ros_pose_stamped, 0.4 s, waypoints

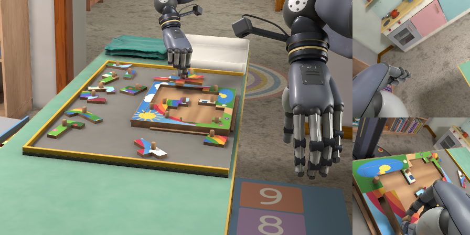R 348 -467 76, -3 0 -100, -21 98 0, 1, tips 15 35 125, 16 59 126, 7 44 70, -10 41 63, -22 40 56. L 359 430 231, 0 0 -100, -17 -99 0, 96, tips 15 12 123, 21 -106 124, 4 -106 125, -13 -107 122, -28 -104 102. Base. Camera 707 1185 595, -19 -91 -37, -98 19 5
right_pose: {position: {x: 0.3478, y: -0.4674, z: 0.0761}, orientation: {x: 0.106, y: -0.994, z: 0.000, w: 0.014}}
right_gripper: {position: 0.0010}
right_thumb: {thumb_x: 0.0151, thumb_y: 0.0352, thumb_z: 0.1245}
right_index: {index_x: 0.0156, index_y: 0.0586, index_z: 0.1260}
right_middle: {middle_x: 0.0067, middle_y: 0.0437, middle_z: 0.0704}
right_ring: {ring_x: -0.0100, ring_y: 0.0408, ring_z: 0.0629}
right_little: {little_x: -0.0217, little_y: 0.0401, little_z: 0.0563}
left_pose: {position: {x: 0.3594, y: 0.4301, z: 0.2312}, orientation: {x: 0.997, y: -0.084, z: -0.001, w: 0.001}}
left_gripper: {position: 0.0960}
left_thumb: {thumb_x: 0.0150, thumb_y: 0.0120, thumb_z: 0.1231}
left_index: {index_x: 0.0211, index_y: -0.1057, index_z: 0.1242}
left_middle: {middle_x: 0.0040, middle_y: -0.1062, middle_z: 0.1253}
left_ring: {ring_x: -0.0125, ring_y: -0.1069, ring_z: 0.1215}
left_little: {little_x: -0.0281, little_y: -0.1044, little_z: 0.1022}
base: {forward: 0.0000, left: 0.0000, turn_left: 0.000}

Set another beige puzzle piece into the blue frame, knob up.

right_pose: {position: {x: 0.3480, y: -0.4672, z: 0.0727}, orientation: {x: 0.116, y: -0.993, z: -0.009, w: 0.017}}
right_gripper: {position: 0.0000}
right_thumb: {thumb_x: 0.0152, thumb_y: 0.0395, thumb_z: 0.1233}
right_index: {index_x: 0.0164, index_y: 0.0540, index_z: 0.1243}
right_middle: {middle_x: 0.0067, middle_y: 0.0436, middle_z: 0.0699}
right_ring: {ring_x: -0.0100, ring_y: 0.0409, ring_z: 0.0632}
right_little: {little_x: -0.0214, little_y: 0.0396, little_z: 0.0562}
left_pose: {position: {x: 0.3594, y: 0.4301, z: 0.2312}, orientation: {x: 0.996, y: -0.084, z: -0.001, w: 0.001}}
